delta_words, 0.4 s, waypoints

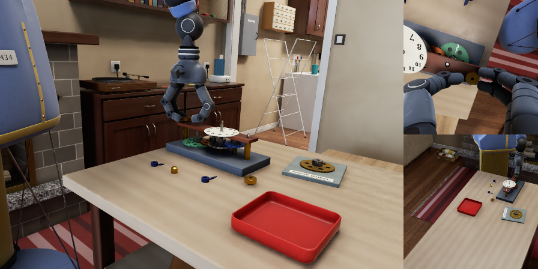R -34 194 880, 1 100 0, -87 1 49, 27, tips 0 -25 158, 15 24 160, -15 24 160. Camera 278, 1 26 97, 100 -4 0

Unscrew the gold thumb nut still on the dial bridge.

R left 2 cw 42 close 1t500500500i500500500m500500500
